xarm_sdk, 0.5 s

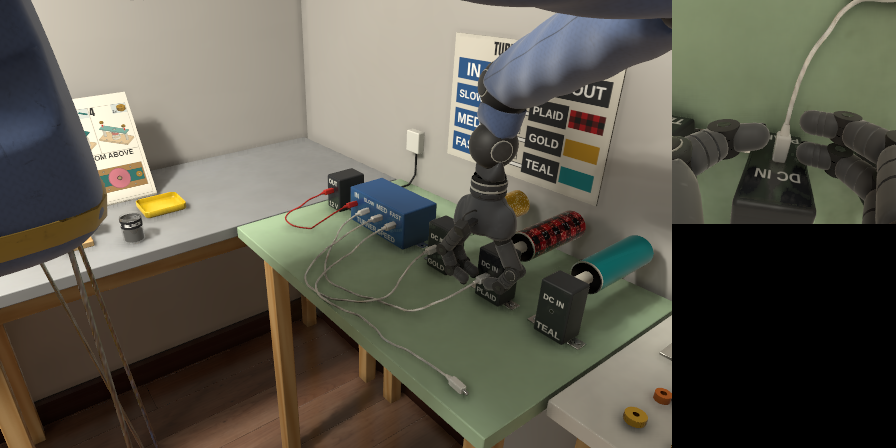R 749 -205 51, 0 0 -100, -7 100 0, 24, tips 0 -24 159, 15 23 160, -15 22 160. Base. Camera 54 -701 586, 54 71 -45, 79 -61 -2
arm.set_servo_cartesian([748.8, -204.6, 51.0, -180.0, 0.2, -176.0])
arm.set_gripper_position(135)
arm.move_thumb(0.0, -24.1, 158.7)
arm.move_index(15.2, 22.6, 160.2)
arm.move_middle(-15.2, 22.3, 159.7)
base.move(0.0, 0.0, 0.0)

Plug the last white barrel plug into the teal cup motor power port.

arm.set_servo_cartesian([695.6, -231.2, 80.2, -180.1, 0.1, -197.8])
arm.set_gripper_position(129)
arm.move_thumb(0.0, -23.6, 158.6)
arm.move_index(15.2, 22.3, 160.0)
arm.move_middle(-15.2, 22.3, 159.8)
base.move(0.1, 0.0, 0.0)
